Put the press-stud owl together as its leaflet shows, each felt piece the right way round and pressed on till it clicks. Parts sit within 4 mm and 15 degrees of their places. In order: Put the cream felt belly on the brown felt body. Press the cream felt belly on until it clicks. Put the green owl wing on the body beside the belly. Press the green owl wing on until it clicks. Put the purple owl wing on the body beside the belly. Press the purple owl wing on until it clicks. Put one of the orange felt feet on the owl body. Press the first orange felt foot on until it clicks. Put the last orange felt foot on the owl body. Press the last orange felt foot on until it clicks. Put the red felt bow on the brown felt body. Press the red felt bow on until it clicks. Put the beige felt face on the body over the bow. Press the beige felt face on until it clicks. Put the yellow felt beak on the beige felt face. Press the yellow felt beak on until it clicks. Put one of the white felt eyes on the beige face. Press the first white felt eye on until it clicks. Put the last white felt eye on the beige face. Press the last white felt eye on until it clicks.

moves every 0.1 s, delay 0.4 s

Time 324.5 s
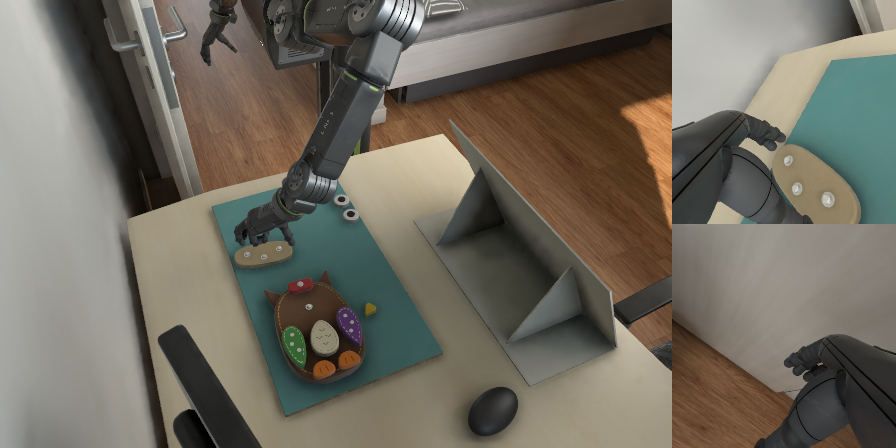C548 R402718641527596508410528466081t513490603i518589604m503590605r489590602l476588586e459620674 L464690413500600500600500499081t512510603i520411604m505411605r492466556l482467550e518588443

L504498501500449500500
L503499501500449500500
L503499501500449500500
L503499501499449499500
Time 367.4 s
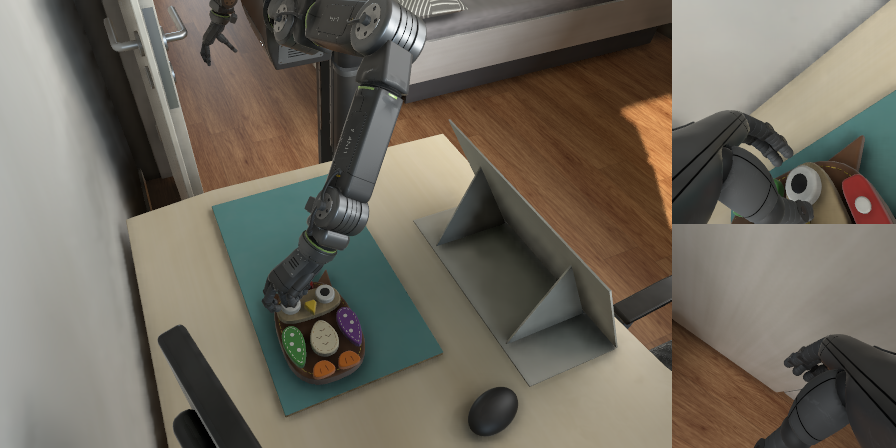C548 R402718641527596508410528466081t513490603i518589604m503590605r489590602l476588586e459620674 L477684375500600499585500553042t513488605i520434605m505433605r492466552l482466547e518594440

Lt500497500i500503500m500502500r500500501
Lt500491500i500508500m500508500
L500501500t500488500i500512500m500512501
L500502500t500488499i500512500m500512500
Lt500493500i500506500m500506500
L500502500t500494499i500503499m500502499r500500499
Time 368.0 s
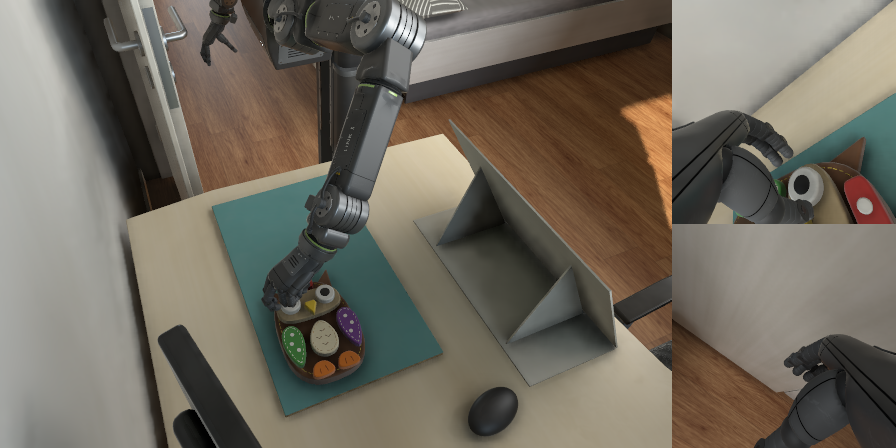C548 R402718641527596508410528466081t513490603i518589604m503590605r489590602l476588586e459620674 L477683375500600500585500553042t513488605i520434605m505434605r492466555l482467550e518594440

L500502500t500501500i500503500m500502500r500500501
Lt500497500i500503500m500504500r500500501
L499503500t500497499m500502499r499500500
L499506500t500499500m500502500r499500500
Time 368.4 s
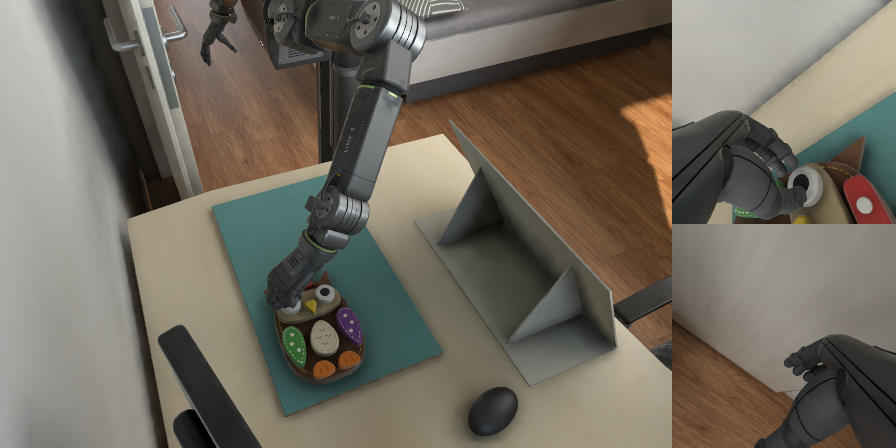C548 R402718641527596508410528466081t513490603i518589604m503590605r489590602l476588586e459620674 L477684375500600500585500553016t513475605i520447606m505447605r492466555l482467550e518594440

L499511501t500498500i500502500m500501500r500500499
L500513501t500494498i499504499m500504499r500500499l500500499
L500514501t500499500i500501500m500501500r501500500l501500500
L500515500t500494498i500503499m500502499r500500499
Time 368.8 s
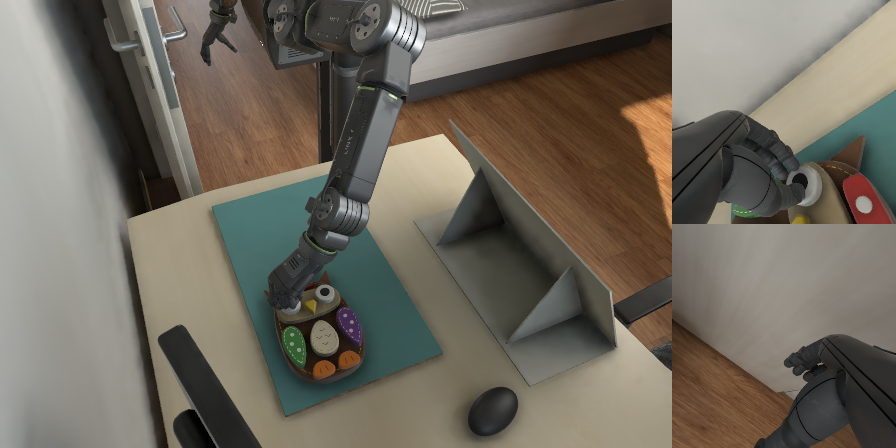C548 R402718641527596508410528466081t513490603i518589604m503590605r489590602l476588586e459620674 L477685375500600500585500553010t513472604i520450605m505449605r492466556l482467550e518595440

Lt501491498i499505499m500503499r500500498l500500498
Lt501489496i499506498m500504498l500500498
Li499505498r500500497
Lt499507503i501496502m500497502r500500502l500500502
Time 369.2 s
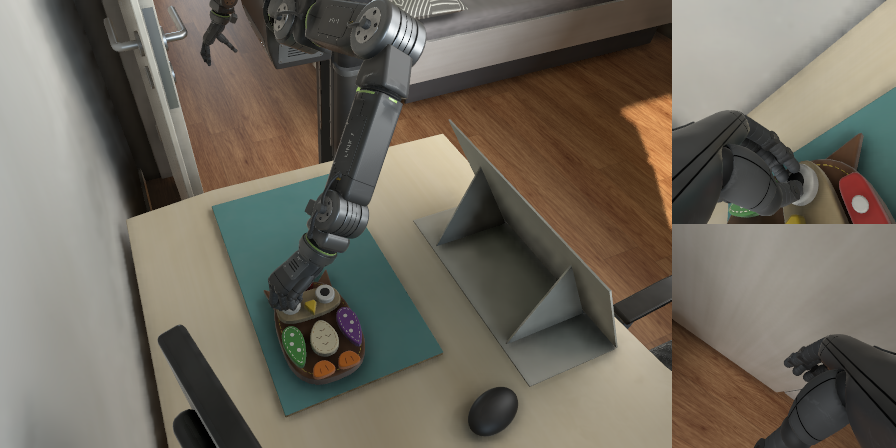C548 R402718642527596508410528466081t513490603i518589604m503590605r489590602l476588586e459620674 L477686375500600499585501553005t513470604i520452605m505452604r492466555l482467549e518597439

Lt500508503i501494502m500496502r500500502l500500502
Li501493503m500496502
Lt500509503i502493503m500496502r500500501
Lt500511503i502493503
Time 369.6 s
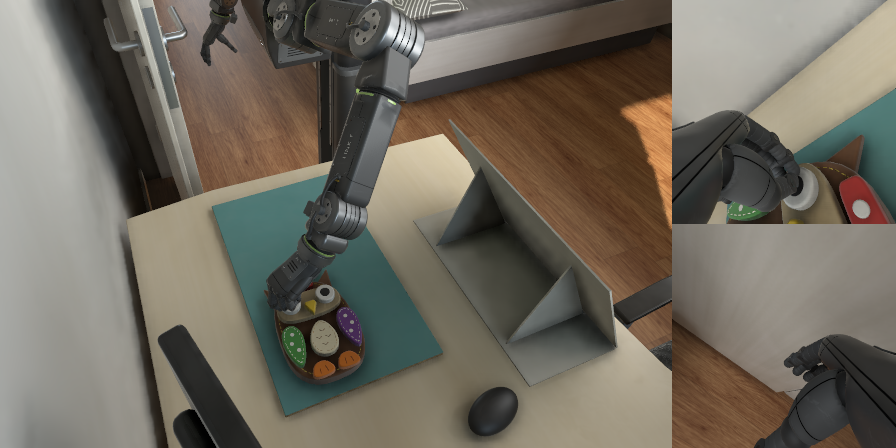C548 R402718642527596508410528466081t513490603i518589604m503590605r489590602l476588586e459620674 L476687375499600499585502553000t513463601i519456603m505455603r492466553l482467548e518597438

L500503497500500500500t500512503i502492503m500496502
Lt499512503
Lt499512503i502491502m501496502
Lt498511503
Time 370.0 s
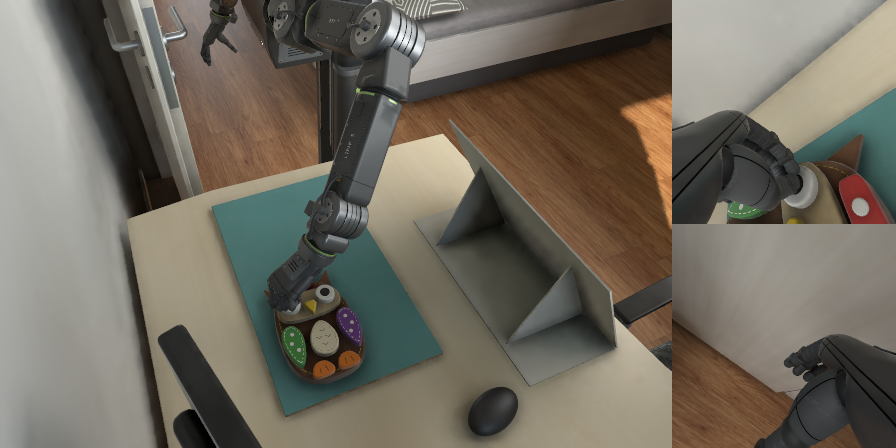C548 R402718642527596508410528466081t513490603i518589604m503590605r489590602l476588586e459620674 L477687375499600499585502553000t513464602i519454604m505453604r492466555l482467550e519597439

L500504500i501493501
L500502500t497514502i500493501m500494501
L501494500t497521500i499494499m500488500
L500482501t498528499i499491499m500482499
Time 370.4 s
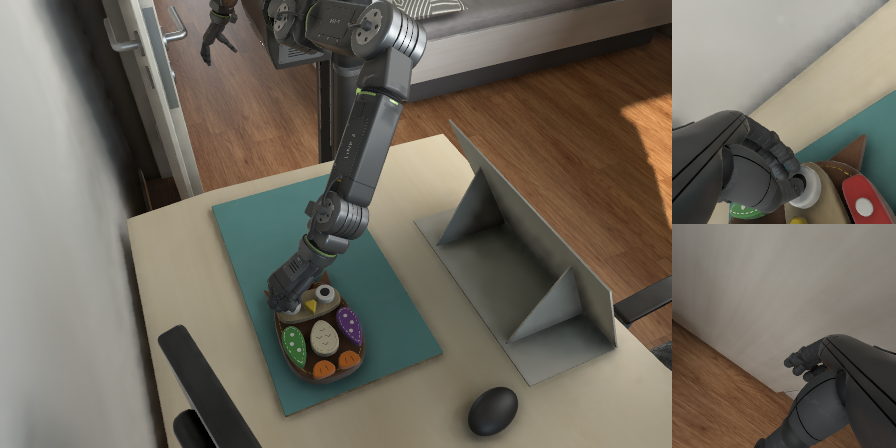C548 R402718642527596508410528466081t513490603i518589604m503590605r489590602l476588586e459620674 L477686375499600498585502553007t514469604i520450606m505450606r492466555l482467550e519597439

L498464504t499528497i499488499m500484499
L494450511501500500500t501513498i500485499m499486499
L487446520501500499500t501507500i500484500m499487500
L482452528t501501501
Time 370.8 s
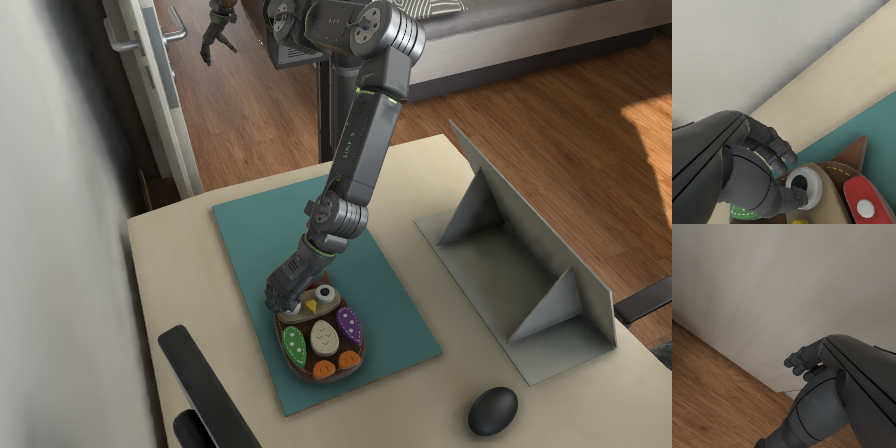C548 R402718641527596508410528466081t513490603i518589604m503590605r489590602l476588586e459620674 L477685374499600499585502553029t512483606i520441606m506441606r492466555l482467550e518596439

L479468532502501499500
L480483530
L486493521
L492498511501500500500
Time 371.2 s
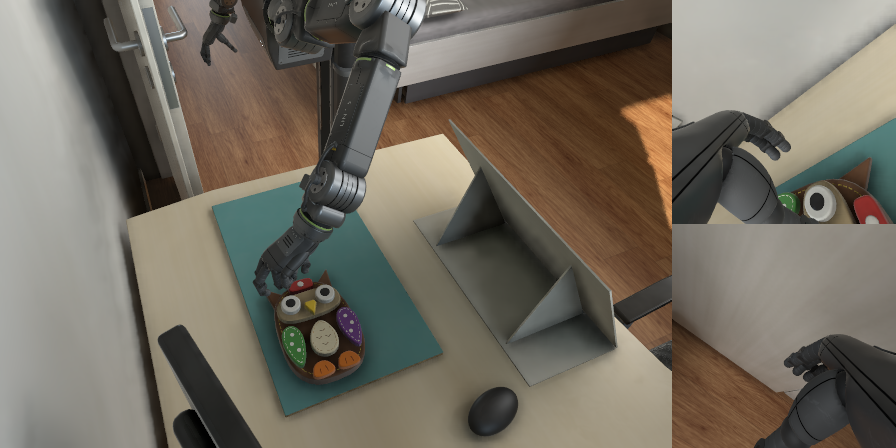C548 R402718641527596508410528466081t513490603i518589604m503590605r489590602l476588586e459620674 L475671378499600499585501553067t512502604i520423606m505423606r492466555l482467550e518586444

L497499504
hold
L500500501
hold
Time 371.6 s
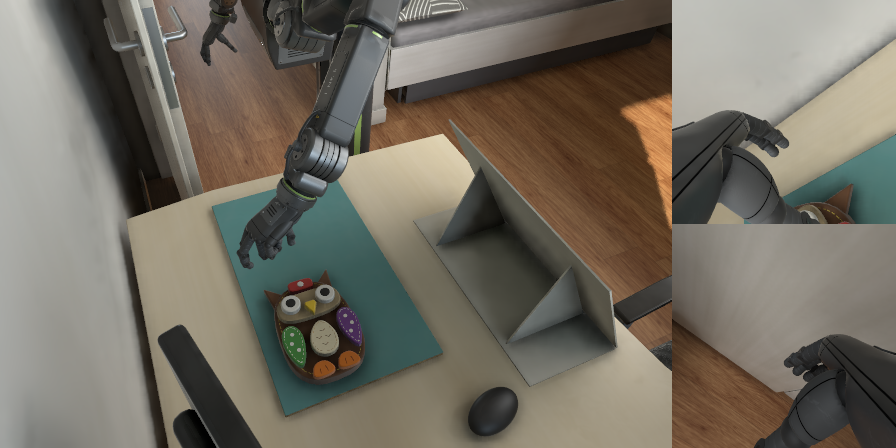C548 R402718641527596508410528466081t513490603i518589604m503590605r489590602l476588586e459620674 L469665387500600500585500553070t513502605i520420606m505420606r492466555l482467550e515576449

hold
hold
hold
hold
